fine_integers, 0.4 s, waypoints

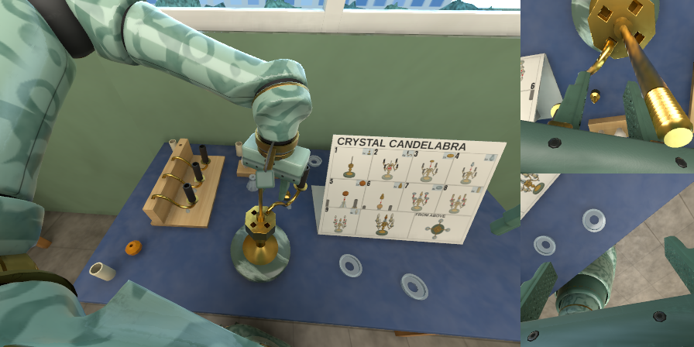R 409 -341 279, 1 0 -100, -20 -98 0, 110. L 395 92 231, 1 0 -100, 10 99 0, 35. Base. Head 21 48. Camera 151 28 564, 63 24 -74, 36 -93 0
40851,-34090,27881,31228,-3194,90,11000,39548,9225,23103,1624,31305,-2,3536,0,0,0,3632,8374

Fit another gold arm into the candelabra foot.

40848,-34089,27884,31225,-3196,90,11000,41300,11608,22890,-9394,29967,-13,3536,1,-6,-2,3632,8374
